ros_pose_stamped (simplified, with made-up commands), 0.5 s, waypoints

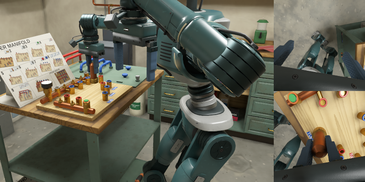R 399 -174 1036, -1 0 -100, 74 -68 0, 27. L 270 309 1186, 0 1 -100, 58 -82 0, 110. Base. Camera 340 953 1399, -11 -92 -39, -99 12 0
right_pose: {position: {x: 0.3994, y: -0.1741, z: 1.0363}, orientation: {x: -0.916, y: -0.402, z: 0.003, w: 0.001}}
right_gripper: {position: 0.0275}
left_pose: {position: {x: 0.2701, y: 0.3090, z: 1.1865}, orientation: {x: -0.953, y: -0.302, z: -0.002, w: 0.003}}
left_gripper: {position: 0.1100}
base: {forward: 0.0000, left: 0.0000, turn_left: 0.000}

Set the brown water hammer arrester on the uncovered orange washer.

right_pose: {position: {x: 0.4289, y: -0.0740, z: 1.0175}, orientation: {x: -0.873, y: -0.488, z: -0.002, w: 0.006}}
right_gripper: {position: 0.0216}
left_pose: {position: {x: 0.2699, y: 0.3092, z: 1.1862}, orientation: {x: -0.953, y: -0.302, z: -0.002, w: 0.002}}
base: {forward: 0.0000, left: 0.0002, turn_left: 0.000}
